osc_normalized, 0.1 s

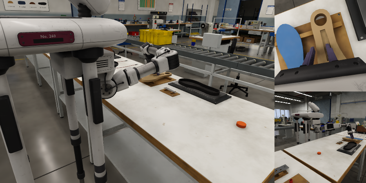R 802 249 899, 47 -3 -88, -7 -100 0, 35. Base. Camera -129 -740 1320, 56 73 -39, 80 -60 2

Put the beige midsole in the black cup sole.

[0.000, 0.000, -0.003, 0.000, 0.000, 0.000, 0.99, 0.000, 0.000, 0.000]
